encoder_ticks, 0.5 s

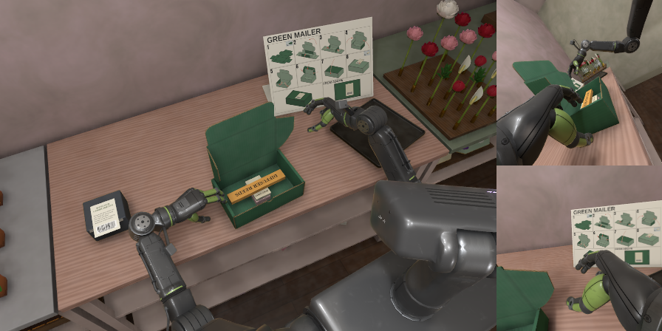R joints 31 23 -3 102 31 -68 51, 619 -241 985, 42 58 -70, 87 -47 14, 58, tips 14 10 124, 24 83 125, 6 84 126, -9 40 66, -21 39 60. L joints 36 23 -6 70 98 -90 -73, 521 162 904, 4 -61 -79, -12 78 -61, 65, tips 15 -7 125, 24 -86 125, 7 -86 125, -10 -40 66, -22 -39 59. Torso joints 408. Base. Camera -9 271 1806, 55 -24 -80, -47 -88 -6
2397,2315,2012,3204,2398,1270,2626,58,14,10,124,24,83,125,6,84,126,-9,40,66,-21,39,60,2453,2315,1976,2839,3160,1018,1218,65,15,-7,125,24,-86,125,7,-86,125,-10,-40,66,-22,-39,59,408,0,0,2048

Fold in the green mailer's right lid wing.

2461,2220,2029,3087,2288,1309,2753,58,15,10,124,24,83,125,6,85,126,-10,40,66,-21,39,60,2448,2302,1968,2779,3156,1010,1128,55,15,-7,125,24,-87,125,7,-87,125,-10,-40,65,-21,-39,59,407,0,0,2048
